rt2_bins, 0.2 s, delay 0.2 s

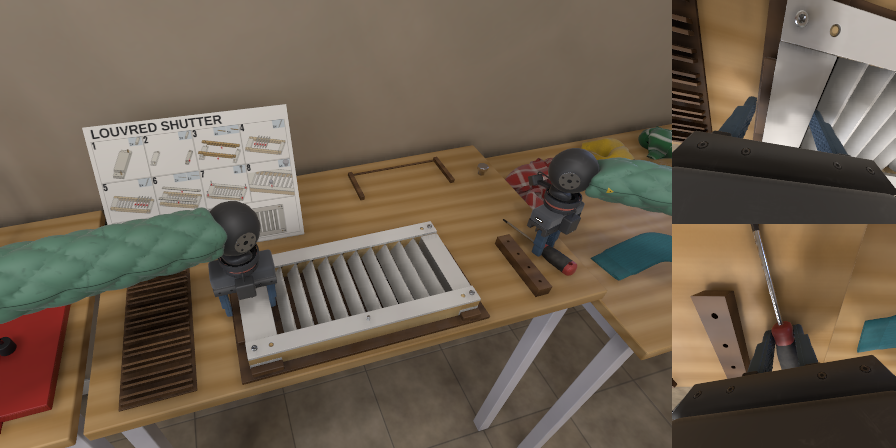R 634 -457 17, -7 -2 -100, 23 -97 0, 27. L 649 209 44, 0 -1 -100, -1 -100 1, 73. Base. Camera 139 193 736, 68 -21 -70, -29 -96 1

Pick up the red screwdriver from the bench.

0 129 128 137 128 128 128 255 128 128 128 128 128 128 89 128 128 128
